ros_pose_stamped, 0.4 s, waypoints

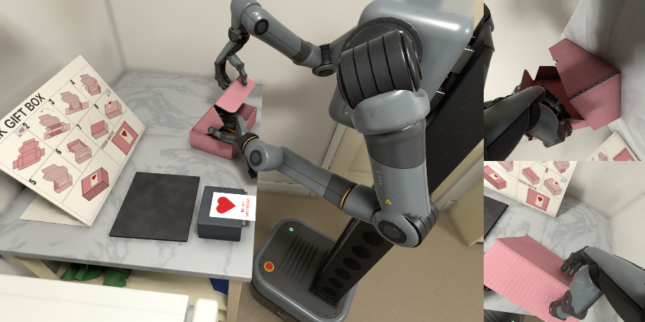R 475 -19 193, -41 -4 -91, 90 15 -41, 60, tips 17 8 123, 27 85 125, 6 85 124, -16 85 121. L 446 132 112, 96 26 -12, -27 96 -9, 3, tips 17 -38 122, 24 -57 123, 6 -58 124, -14 -59 122. Base. Camera 33 660 646, 35 -61 -71, -84 -55 6
right_pose: {position: {x: 0.4749, y: -0.0185, z: 0.1927}, orientation: {x: -0.635, y: -0.743, z: 0.151, w: 0.149}}
right_gripper: {position: 0.0601}
right_thumb: {thumb_x: 0.0171, thumb_y: 0.0083, thumb_z: 0.1235}
right_index: {index_x: 0.0270, index_y: 0.0848, index_z: 0.1247}
right_middle: {middle_x: 0.0056, middle_y: 0.0850, middle_z: 0.1244}
right_ring: {ring_x: -0.0160, ring_y: 0.0851, ring_z: 0.1206}
left_pose: {position: {x: 0.4465, y: 0.1317, z: 0.1121}, orientation: {x: -0.132, y: 0.738, z: 0.060, w: 0.659}}
left_gripper: {position: 0.0030}
left_thumb: {thumb_x: 0.0173, thumb_y: -0.0377, thumb_z: 0.1218}
left_index: {index_x: 0.0244, index_y: -0.0567, index_z: 0.1227}
left_middle: {middle_x: 0.0056, middle_y: -0.0578, middle_z: 0.1236}
left_ring: {ring_x: -0.0137, ring_y: -0.0594, ring_z: 0.1225}
base: {forward: 0.0000, left: 0.0000, turn_left: 0.000}

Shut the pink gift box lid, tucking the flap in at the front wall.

right_pose: {position: {x: 0.4746, y: -0.0188, z: 0.1930}, orientation: {x: -0.635, y: -0.743, z: 0.151, w: 0.149}}
right_gripper: {position: 0.0597}
right_thumb: {thumb_x: 0.0173, thumb_y: 0.0086, thumb_z: 0.1235}
right_index: {index_x: 0.0269, index_y: 0.0853, index_z: 0.1247}
right_middle: {middle_x: 0.0056, middle_y: 0.0856, middle_z: 0.1245}
right_ring: {ring_x: -0.0159, ring_y: 0.0856, ring_z: 0.1206}
left_pose: {position: {x: 0.3719, y: 0.1307, z: 0.1158}, orientation: {x: -0.152, y: 0.765, z: 0.047, w: 0.624}}
left_gripper: {position: 0.0283}
left_thumb: {thumb_x: 0.0174, thumb_y: -0.0222, thumb_z: 0.1229}
left_index: {index_x: 0.0259, index_y: -0.0710, index_z: 0.1245}
left_middle: {middle_x: 0.0056, middle_y: -0.0713, middle_z: 0.1246}
left_ring: {ring_x: -0.0152, ring_y: -0.0723, ring_z: 0.1205}
base: {forward: -0.0001, left: 0.0000, turn_left: 0.000}
